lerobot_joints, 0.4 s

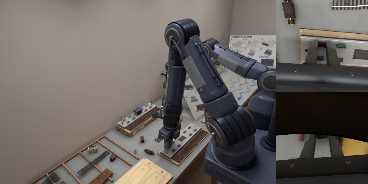R joints -4 73 -24 48 7 52 -18, 682 -229 20, 14 3 -99, 20 -98 0, 26. L joints -28 43 -31 134 -46 1 53, 345 187 37, 14 1 -99, 5 -100 0, 16. Torso joints 484. Base. Camera -146 753 720, 68 -57 -46, -68 -73 -10
{"right_j1.pos": -4.5, "right_j2.pos": 72.7, "right_j3.pos": -24.4, "right_j4.pos": 48.4, "right_j5.pos": 6.5, "right_j6.pos": 51.7, "right_j7.pos": -18.2, "right_grip.pos": 24, "left_j1.pos": -27.6, "left_j2.pos": 42.9, "left_j3.pos": -30.9, "left_j4.pos": 134.1, "left_j5.pos": -46.5, "left_j6.pos": 0.8, "left_j7.pos": 52.7, "left_grip.pos": 15, "t1.pos": 483.8, "forward.pos": 0.0, "left.pos": 0.0, "turn_left.pos": 0.0}

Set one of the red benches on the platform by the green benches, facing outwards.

{"right_j1.pos": -4.5, "right_j2.pos": 72.7, "right_j3.pos": -24.4, "right_j4.pos": 48.4, "right_j5.pos": 6.5, "right_j6.pos": 51.6, "right_j7.pos": -18.2, "right_grip.pos": 24, "left_j1.pos": -26.9, "left_j2.pos": 42.9, "left_j3.pos": -30.9, "left_j4.pos": 134.1, "left_j5.pos": -46.8, "left_j6.pos": 0.6, "left_j7.pos": 52.3, "left_grip.pos": 12, "t1.pos": 483.7, "forward.pos": -0.1, "left.pos": 0.1, "turn_left.pos": 0.0}
